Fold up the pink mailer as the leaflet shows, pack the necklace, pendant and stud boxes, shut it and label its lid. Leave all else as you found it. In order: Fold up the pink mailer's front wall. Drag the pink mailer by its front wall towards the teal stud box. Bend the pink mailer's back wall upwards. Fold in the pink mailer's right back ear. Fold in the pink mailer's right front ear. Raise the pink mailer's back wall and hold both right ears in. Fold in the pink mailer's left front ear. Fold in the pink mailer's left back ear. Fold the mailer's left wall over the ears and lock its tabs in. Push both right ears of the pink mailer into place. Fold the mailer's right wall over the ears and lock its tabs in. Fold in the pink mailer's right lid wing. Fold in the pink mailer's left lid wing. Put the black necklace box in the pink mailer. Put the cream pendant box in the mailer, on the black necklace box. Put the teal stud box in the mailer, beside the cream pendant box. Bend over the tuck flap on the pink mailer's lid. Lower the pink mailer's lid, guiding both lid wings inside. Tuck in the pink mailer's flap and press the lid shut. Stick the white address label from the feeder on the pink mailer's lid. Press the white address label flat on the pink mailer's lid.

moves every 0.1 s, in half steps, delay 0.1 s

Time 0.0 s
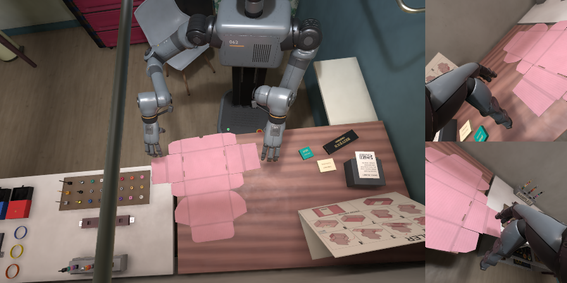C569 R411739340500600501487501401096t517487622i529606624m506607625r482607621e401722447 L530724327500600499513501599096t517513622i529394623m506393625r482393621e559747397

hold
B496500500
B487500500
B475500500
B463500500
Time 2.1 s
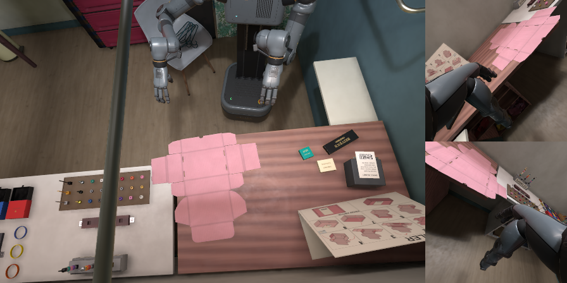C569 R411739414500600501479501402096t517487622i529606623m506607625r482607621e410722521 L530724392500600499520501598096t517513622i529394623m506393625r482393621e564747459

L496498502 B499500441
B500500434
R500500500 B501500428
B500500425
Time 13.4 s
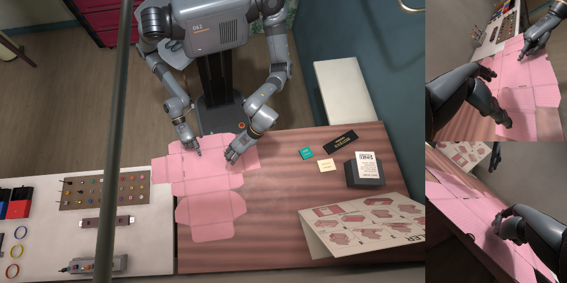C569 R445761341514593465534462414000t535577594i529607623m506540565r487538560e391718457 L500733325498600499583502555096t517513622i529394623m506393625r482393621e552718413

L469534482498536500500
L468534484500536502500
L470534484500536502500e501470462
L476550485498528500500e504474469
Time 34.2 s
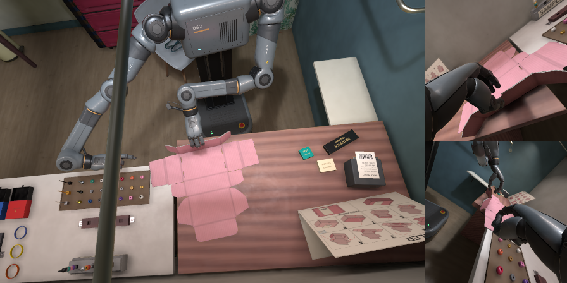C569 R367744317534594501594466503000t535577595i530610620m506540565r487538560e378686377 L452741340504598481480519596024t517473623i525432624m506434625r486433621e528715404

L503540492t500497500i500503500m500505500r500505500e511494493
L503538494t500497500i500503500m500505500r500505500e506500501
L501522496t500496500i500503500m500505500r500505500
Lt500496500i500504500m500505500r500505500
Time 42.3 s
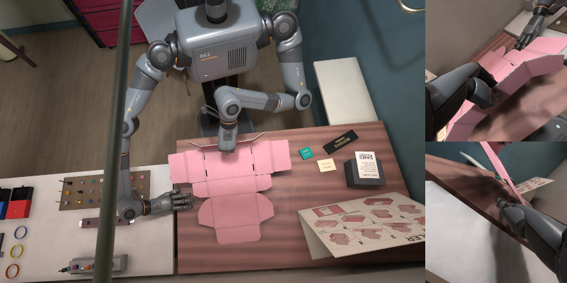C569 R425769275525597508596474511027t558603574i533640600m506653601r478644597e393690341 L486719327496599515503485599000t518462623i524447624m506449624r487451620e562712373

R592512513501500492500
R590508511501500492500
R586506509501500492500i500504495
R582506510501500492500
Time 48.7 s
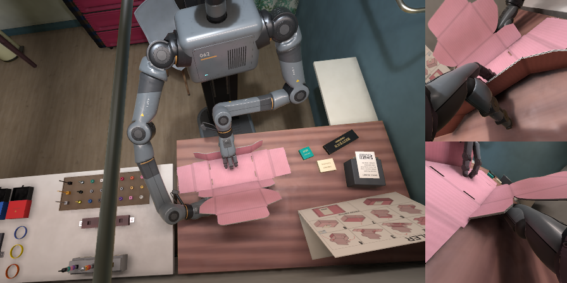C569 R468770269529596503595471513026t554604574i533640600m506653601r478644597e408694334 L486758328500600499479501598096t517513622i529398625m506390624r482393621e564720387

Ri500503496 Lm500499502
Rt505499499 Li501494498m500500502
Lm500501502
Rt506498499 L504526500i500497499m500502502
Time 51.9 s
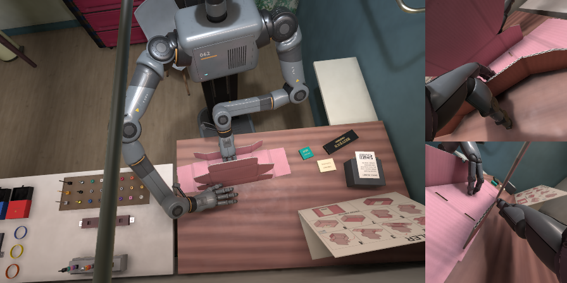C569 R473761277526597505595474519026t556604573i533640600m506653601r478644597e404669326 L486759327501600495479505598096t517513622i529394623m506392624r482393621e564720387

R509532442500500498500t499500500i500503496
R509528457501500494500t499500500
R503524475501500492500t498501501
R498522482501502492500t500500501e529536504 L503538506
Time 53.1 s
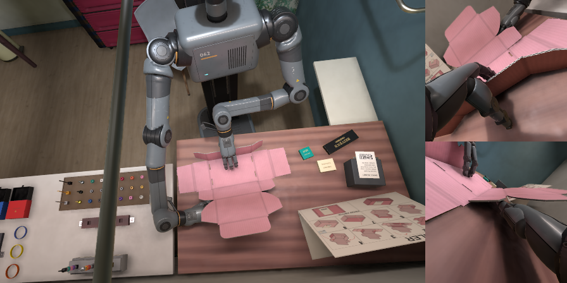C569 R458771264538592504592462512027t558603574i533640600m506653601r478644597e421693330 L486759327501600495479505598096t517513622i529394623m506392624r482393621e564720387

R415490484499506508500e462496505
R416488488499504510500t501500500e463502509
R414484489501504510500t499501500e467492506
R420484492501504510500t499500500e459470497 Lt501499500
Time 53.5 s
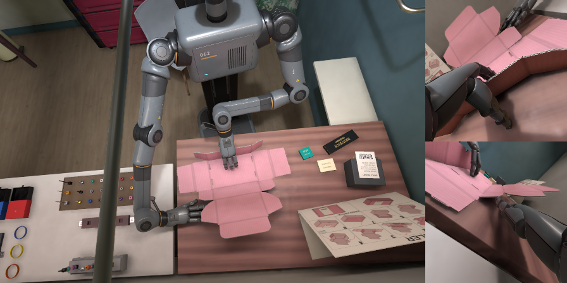C569 R439768262532595502594468508027t560603574i533640600m506653601r478644597e413692331 L486759327501600495479505598096t517513622i529394623m506392624r482393621e564720387

R435478492501504510500t501500500i500499500e451452496 Lm500515504
R445470495499502510500t498501500i500503496e443438495
R460454499500498514500t499501500e437414496
R476440505500496516500e437398500
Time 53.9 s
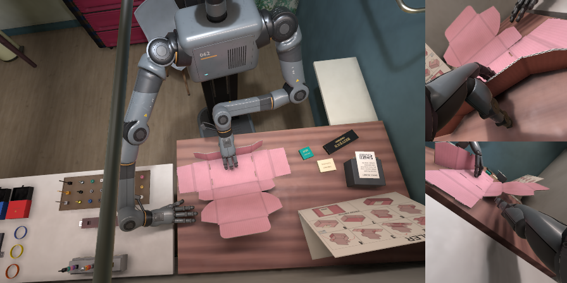C569 R427762261525597501597475507027t560603574i533639602m506653601r478644597e405683330 L486759327501600495479505598096t517513622i529394623m506392624r482393621e564720387

R489452505500496512500 Lm500515504
R496482502 Lt499500500
Rt499500500 Lm500516504
R499506494i500499500
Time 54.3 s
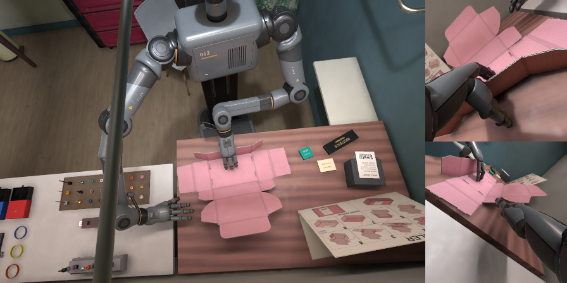C569 R425753263518598500598482509027t559603574i533640600m506653601r478644597e395668331 L486759327501600495479505598096t517513622i529394623m506392624r482393621e564720387

Ri500503496
hold
hold
Lm500516504
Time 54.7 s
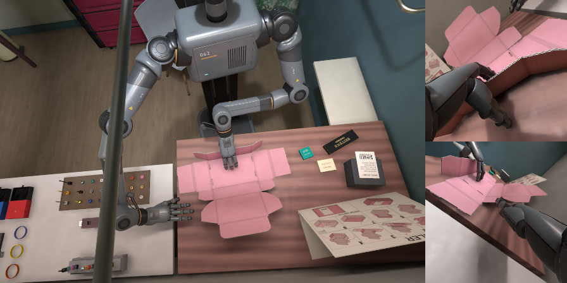C569 R425753263518598501598482509027t558603574i533640600m506653601r478644597e396668331 L486759327501600495479505598096t517513622i529394623m506392624r482393621e564720387

R499506492
R501508490i500499500
Ri500503496
Lm500517504
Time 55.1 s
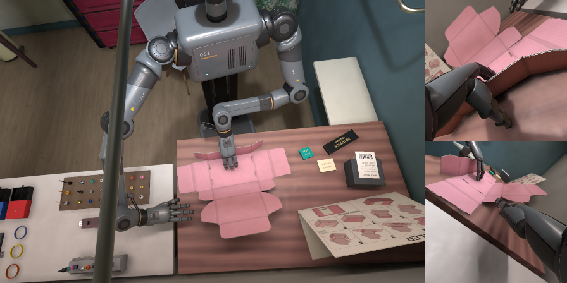C569 R425754262518598501598482509026t558603574i533638602m506653601r478644597e396669330 L486759327501600495479505598096t517513622i529394623m506392624r482393621e564720387

R500504496500500502500
hold
hold
Rt500497504i500497503m500487512r500497504 Lm500517505
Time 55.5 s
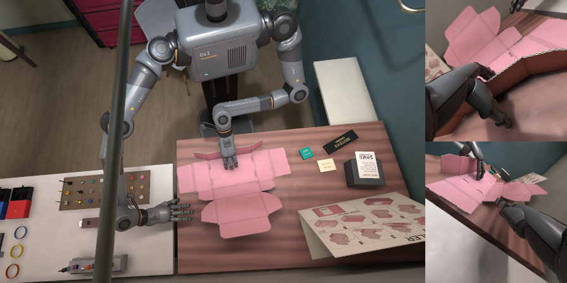C569 R425754262517598501598483509027t558603574i533640600m506653601r478644597e396669330 L486759327501600495479505598096t517513622i529394623m506392624r482393621e564720387

Rt498490512i498486512m500439525r504466522
Rt491484517i498482514m500398498r508414513
Rt481480516i497477514m500407453r508400470 Lm500517504
Rt482485509i498485507m500451440r505434442
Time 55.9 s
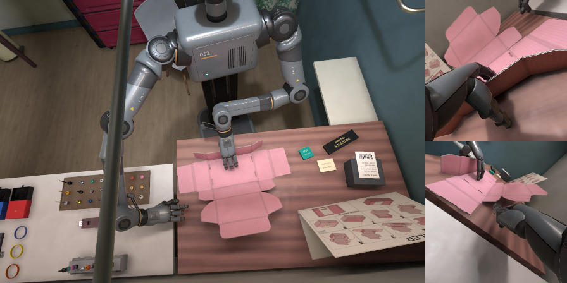C569 R425754262517598501598483509000t549588590i530618618m506551603r486558609e396669330 L486759327501600495479505598096t517513622i529394623m506393625r482393621e564720387

Rt488491504i499493502r501479451 Lm500517503
Rt495495502i500500499
Rt498497501m500500497r500500494
Rt498499498i500503498
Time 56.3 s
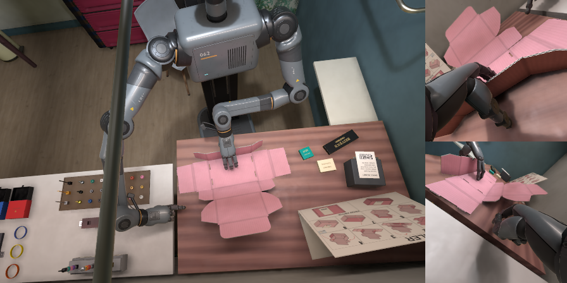C569 R425754262517598501598483509000t537579595i529607623m506540566r487537561e396669330 L486759327501600495479505598096t517513622i529394623m506393625r482393621e564720387

Rt498499500i500504498
hold
Lm500516503
hold
hold
Lm500516503
hold
hold
Lm500516503
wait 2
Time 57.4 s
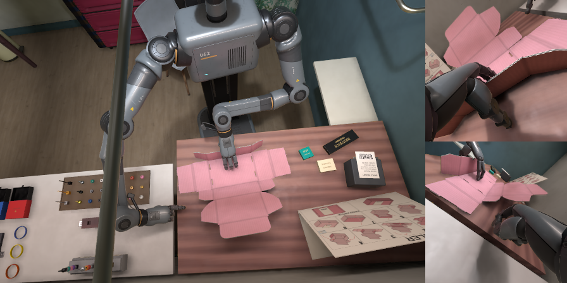C569 R425754262517598501598483509000t535577595i529606623m506540565r487537560e396669330 L486759327501600495479505598096t517513622i529394623m506393624r482393621e564720387

hold
hold
hold
hold
hold
Lm500516504
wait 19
R522526511507500493500 Lm500517504
R544548529514500486500
R553556536516500484500
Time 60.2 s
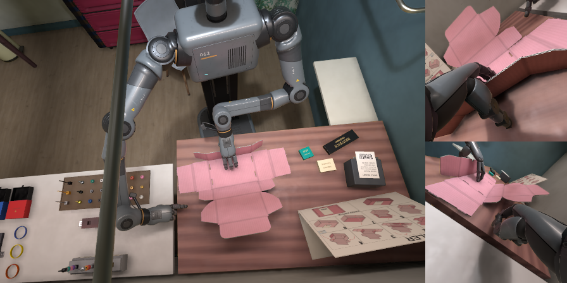C569 R428757265521598504597479509000t535577595i529606623m506540565r487537560e397670330 L486759327501600495479505598096t517513622i529394623m506392624r482393621e564720387

R555552533514502484500
R562544529
R564532524503500496500 Lm500517504
R538512528498498498500i500502498
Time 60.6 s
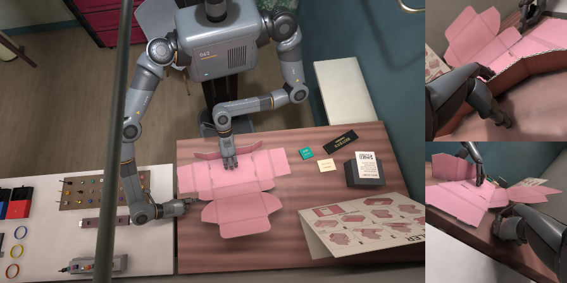C569 R443765273531594512595468506000t535577595i529609622m506540565r487537560e400678331 L486759327501600495479505598096t517513622i529394623m506392624r482393621e564720387

R508490533494500499500i500501498
R499474536489500495500i500501497
R504466534485500492500
R516466532489500491500i500503497
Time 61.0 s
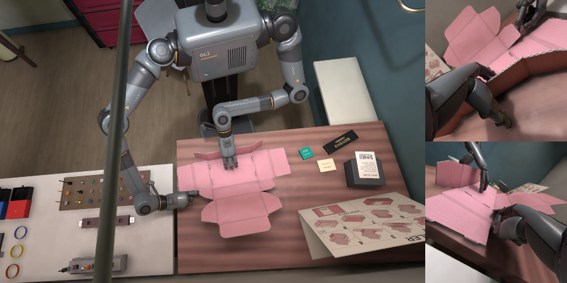C569 R444762280534594506594466508000t535577595i529608621m506540565r487537560e391671334 L486759327501600495479505598096t517513622i529394623m506393624r482393621e564720387

R526472531497500492500i500503498
R538482528501504492500i500504498e483484510 Lm500517504
R545492523503508490500i501505498e489490509
R551502520502516488500
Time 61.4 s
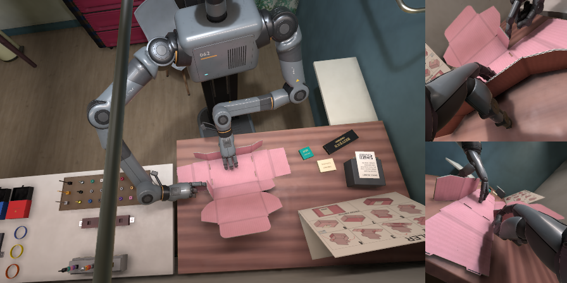C569 R451756287540592502592460507000t535577595i530611619m506540565r487537560e384664339 L486759327501600495479505598096t517513622i529394623m506393624r482393621e564720387

R553510518500524488500i500500501
R548518512499532492500i500498502
R543522507499536494500
R540528499500536496500i500498501
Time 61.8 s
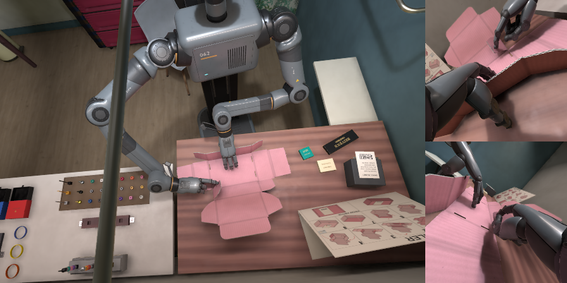C569 R463758291546588492587453485000t535577595i530611620m506540565r487537560e379669345 L486759327501600495479505598096t517513622i529394623m506393625r482393621e564720387

R533532492498532498500i500498501
R519524492500520500500
R501508494500506500500
R478486499500488500500
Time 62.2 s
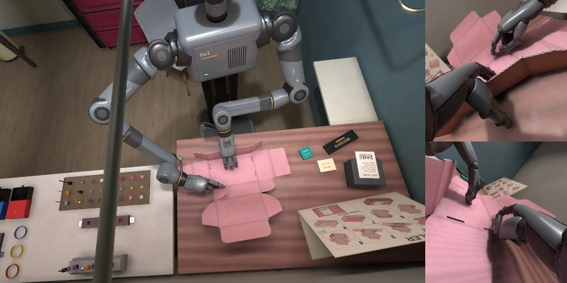C569 R467762290545588485584453473000t535577595i529609621m506540565r487537560e377675349 L486759327501600495479505598096t517513622i529394623m506393625r482393621e564720387

R454472504500474502500
R445474497500466502500 Lm500518504
R444486485502464504500
R442496471503464508500i500501500
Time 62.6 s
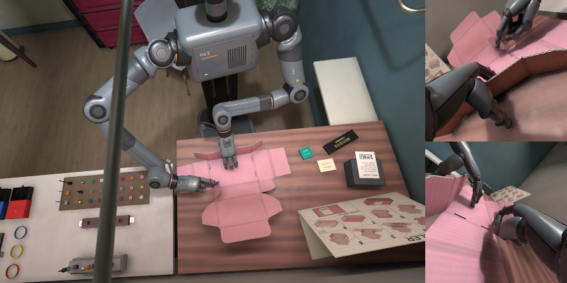C569 R457756290546589494588454493000t535577595i529609621m506540565r487537560e379666345 L486759327501600495479505598096t517513622i529394623m506392625r482393621e564720387

R442504471503468510500
R442510505503480510500
R443514541503490508500
R445514559501496506500e471476528
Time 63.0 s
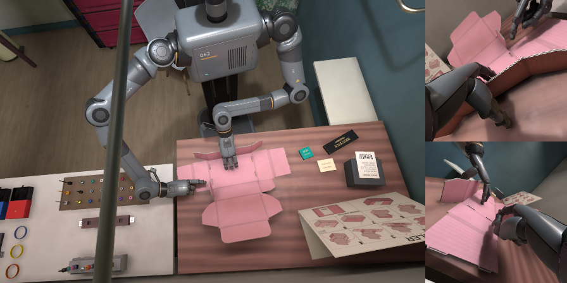C569 R446757291541591502591459506000t535577595i530610621m506540565r487537560e381665342 L486759327501600495479505598096t517513622i529394623m506394625r482393621e564720387

R447514561501498508500
R449514559501498508500
R452516564501500506500
R463512575500508504500 Lm500517503
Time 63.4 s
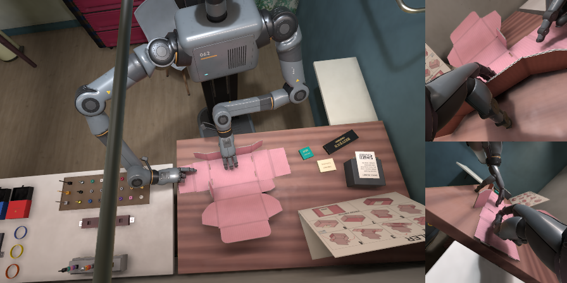C569 R434760305536593502593464508000t535577595i530610621m506540565r487537560e374659349 L486759327501600495479505598096t517513622i529394623m506393625r482393621e564720387

R476508584502516502500
R489506590502522500500
R501504591500528498500
R514502579500532498500
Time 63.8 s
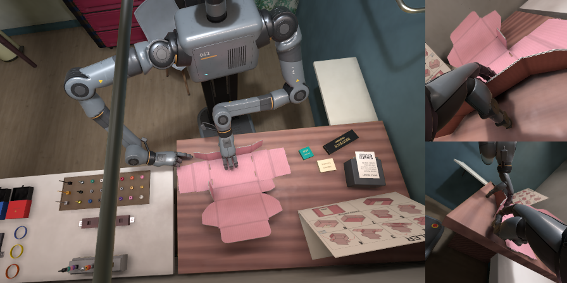C569 R429761325535594497594465495000t535577595i530610621m506540565r487537560e367653362 L486759327501600495479505598096t517513622i529394623m506393625r482393621e564720387

R526502563500534500500
R542504531500526500500
R548504498
R528506464502490500500
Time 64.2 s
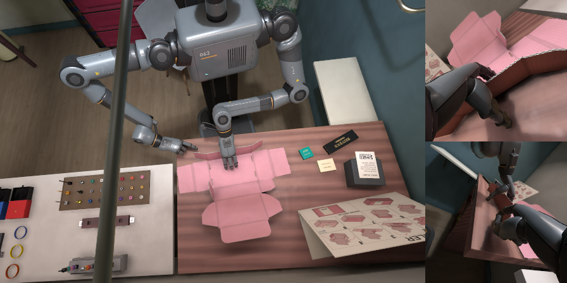C569 R436762336534594490590465476000t535577595i530610621m506540565r487537560e364648371 L486759327501600495479505598096t517513622i529394623m506393624r482393621e564720387

R500508439502474502500e515518456
R489506431502466502500e520520447 L503540506
R491502429500468500500e522520449
R498498434502480500500
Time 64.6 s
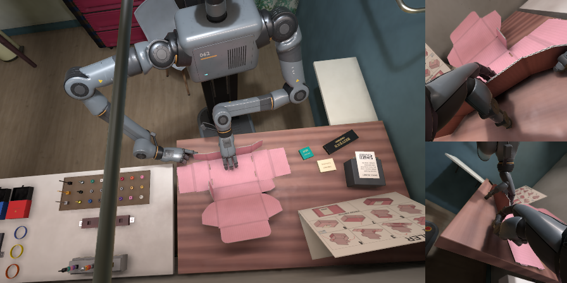C569 R437762324534594496594465493000t535577595i530610621m506540565r487537560e367653363 L486759327501600495479505598096t517513622i529394623m506393624r482393621e564720387

R510492438502490502500
R524492447 Lt501500500m500516503
R532492454500498500500 Lm500516504
R544494462500494500500
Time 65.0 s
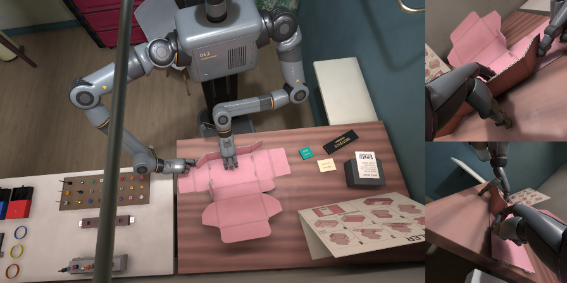C569 R440760313534594500594466500000t535577595i529610621m506540565r487537560e371656355 L486759327501600495479505598096t517513622i529394623m506393624r482393621e564720387

R553496469500490500500 L503538508t500499500m500516504
R556500479500484500500i500502499 Lm500516504
R557502489500480500500
R553504501500478500500
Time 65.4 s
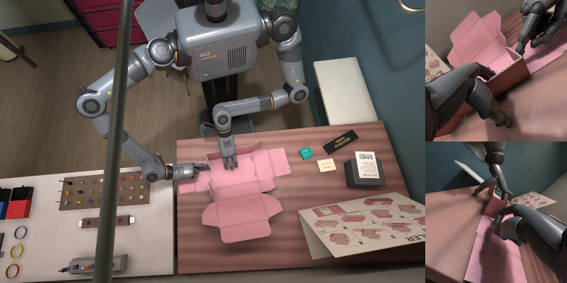C569 R452759308534594503593466510000t535577595i529609621m506540565r487537560e376658347 L486759327501600495479505598096t517512622i529394623m506393624r482393621e564720387

R548506512500476500500i500503499 Lt500500501
R539510523500474500500
R530512529502474500500e529502472
R516508516502484500500e520498481 Lt500501500
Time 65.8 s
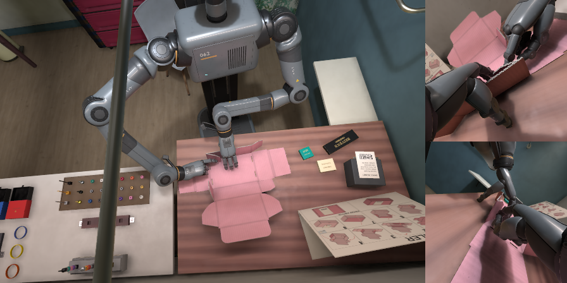C569 R462760313533594510589465529000t535577595i530610620m506540565r487537560e383661339 L486759327501600495479505598096t517512622i529394623m506393624r482393621e564720387

R504506503e507498493
Re500502500
R500506502500498502500
Lm500514504
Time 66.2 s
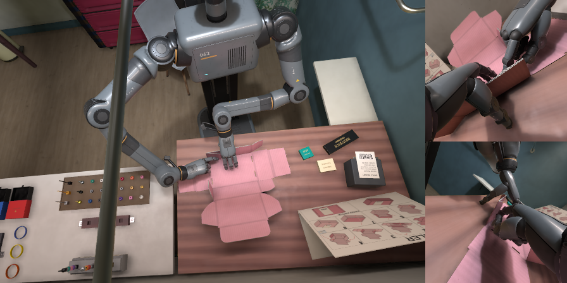C569 R463760313533594511589465530000t535577595i530610621m506540565r487537560e384660338 L486759327501600495479505598096t517513622i529394623m506394625r482393621e564720387

hold
R498504498 Lm500513504
R486500482500506500500
R471496465500516500500
R455494463500522500500 Lm500513504
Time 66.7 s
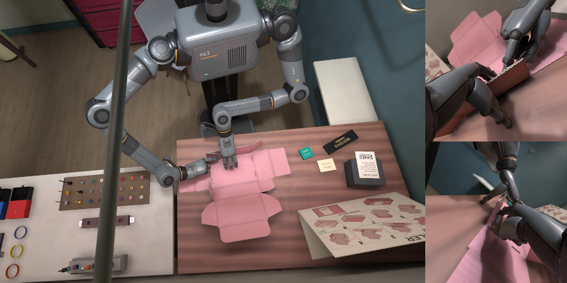C569 R462760312533594510589465529000t535577595i530611620m506540565r487537560e384660338 L486759327501600495479505598096t517513622i529394623m506394625r482393621e564720387

R444496473500524500500
R438502488500524500500i500499500
R437502494502520498500
R437494467507504489500
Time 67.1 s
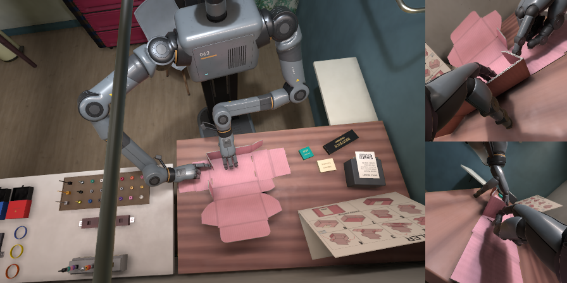C569 R450759307534594504593465513000t535577595i530611620m506540565r487537560e378658345 L486759327501600495479505598096t517513622i529394623m506393625r482393621e564720387

R441482435512490480500 Lm500513503
R460466422517490478500
R481456430521494477500
R495468458514498486500
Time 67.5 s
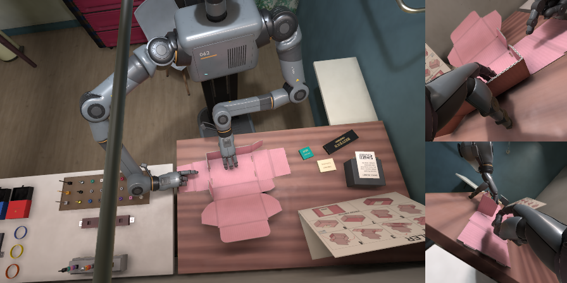C569 R438754297546588511588453511000t535577595i530610620m506540565r487537560e379662343 L486759327501600495479505598096t517513622i529394623m506394624r482393621e564720387

R500490486
Lm500511504
hold
R501504494
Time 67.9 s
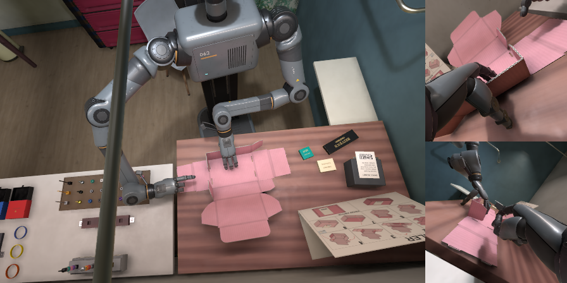C569 R438749293551584517584447509000t535577595i530610620m506540565r487537560e382664341 L486759327501600495479505598096t517513622i529394623m506393624r482393621e564720387

Rt505503499i501505498m500499505r500500501
Rt515509496i502514493m500505534r501499518
Rt520516490i503526483m500546559r499523552
Rt517520484i503525480m500604536r494577554
Rt509517484i502517485m500606500r491607516
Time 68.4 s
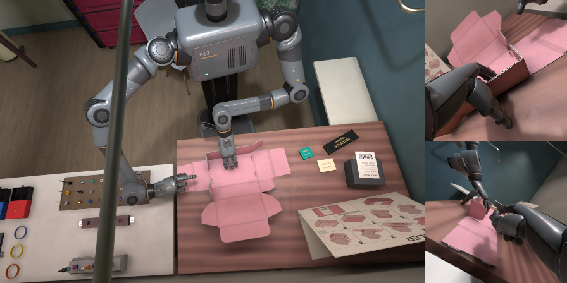C569 R438749293551584517584447509000t554588589i532631609m506562617r487544599e382664341 L486759327501600495479505598096t517513622i529394623m506393624r482393621e564720387

Rt501511488i501508492r492583485
Lm500511504
Ri500501498m500505494r499509491
R503506494502500500500t499501499i500500499m500502498r500503496
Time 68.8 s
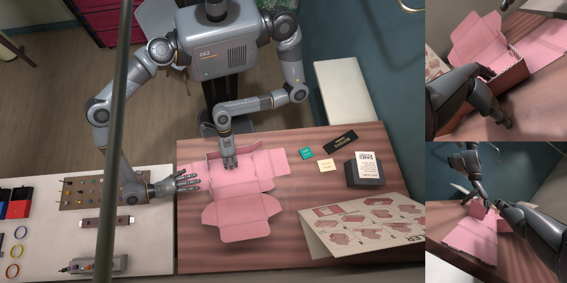C569 R438749293551584517584447509028t558603574i533643597m506652603r478642600e382664341 L486759327501600495479505598096t517513622i529394623m506393625r482393621e564720387

R519508488514502502500
R536510479529504504500i500499500
R543510474533506506500i500499500
R543512476533506506500i500499500
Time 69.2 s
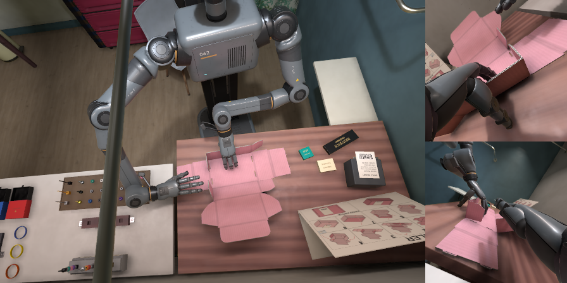C569 R442750291550583525585448502027t558603574i533640600m506653601r478644597e386666338 L486759327501600495479505598096t517513622i529394623m506392625r482393621e564720387

R546514482531504504500i501504495e543524472
R547518488525504503500e539520477
R540524501514504502500 Lm500512503
R526528515
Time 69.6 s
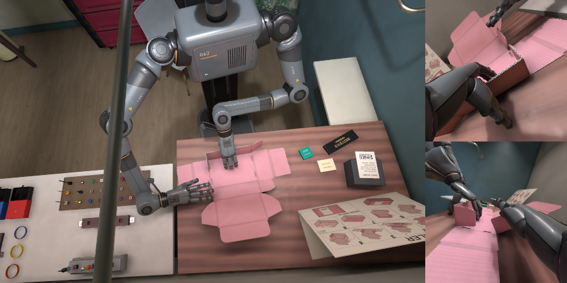C569 R453752289549576542586452486027t558603574i533639601m506653601r478644597e396672331 L486759327501600495479505598096t517513622i529394623m506393625r482393621e564720387

R513528523
R501522522
R497514523494500499500
R497510527486500500500m500499501r500499502
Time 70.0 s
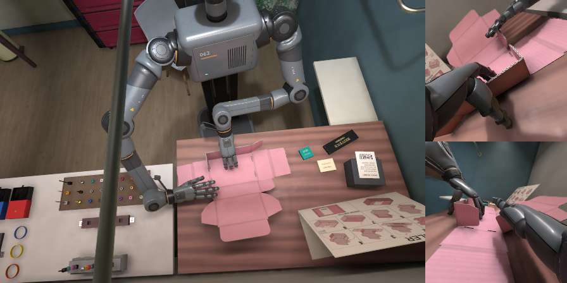C569 R456756294550576542586452485027t558603574i533640601m506654600r478645596e394673332 L486759327501600495479505598096t517513622i529394623m506393624r482393621e564720387

R498510529482500500500r500499502 Lm500511504
R498512529484498498500m500498502r500499502
R498514529484498498500r500497504
R499516526482500500500r501496505
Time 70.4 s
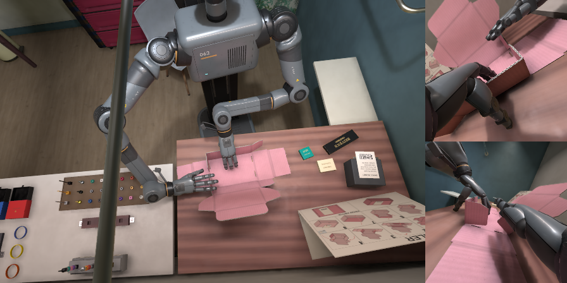C569 R455757301551580531585448493027t558603574i533640601m506653602r478648592e386669338 L486759327501600495479505598096t517513622i529394623m506393624r482393621e564720387

R499520524482500500500r501494507
R499522524484498500500
R499526524486498500500r501495506
R497526521486500500500r501495506 L504534503
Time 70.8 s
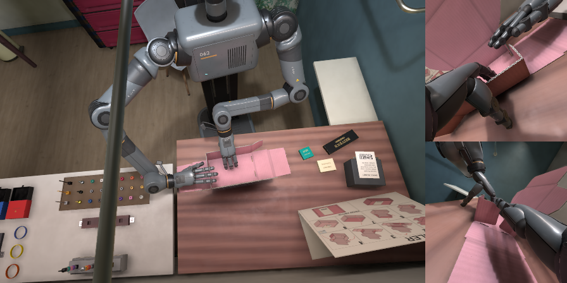C569 R455760306552583519585447500026t558603574i533640600m506652602r478646595e382668342 L486759327501600495479505598096t517513622i529394623m506393624r482393621e564720387

R498520512i500503496 L504508503
Ri500498502r501495506 L504484501
Ri500501498 L504486483514504502500m500509502
Ri500501498 L504494467508506501500m500500499
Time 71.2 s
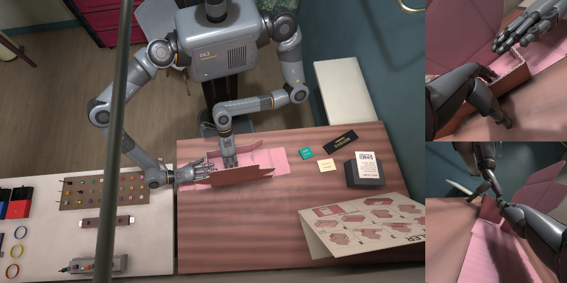C569 R455762308554583515584445503028t558603574i533642597m506652602r478646595e380669344 L487757328501600500480500598096t517513622i529394623m506400628r482393621e564720387

Ri500501497r501494508 L505502461504506500500m500492497e503486477
R498514502499500504500i500501497r501493508 L505506461500506500500m500491497
R500516496490500503500i500501496r501493508 L505504473m500493498
R503520492482502504500r501493508
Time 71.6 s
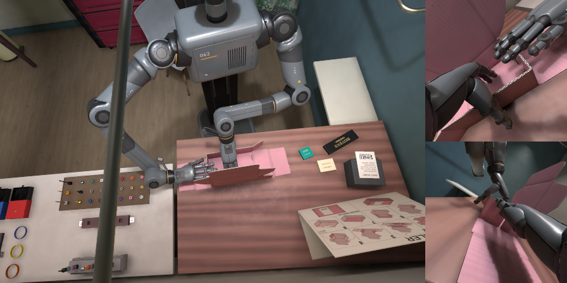C569 R455762308554583513584445503027t558603574i533641598m506652602r478647594e380669344 L488756320501600502484498599096t517513622i529394623m506396626r482393621e565717383

R507526493480502502500i500501497r501493508
R511528495484502502500i500500501r501492509
R510524497493500505500i500500502r501491510 Lt500498501
Ri500500501r501490511
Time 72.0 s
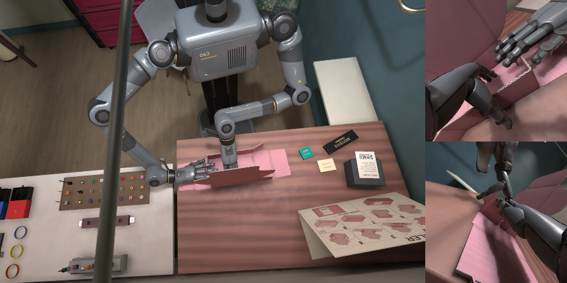C569 R456764306556583500582444510028t558603574i534644594m506652602r478647593e379671345 L488756319500600502485498599096t517514622i529394623m506393625r482393621e565717383

R500518502501500508500i500498503r501489512
R500520502i500497504
Ri499496505 Lt501500500
Ri499495506r501489512
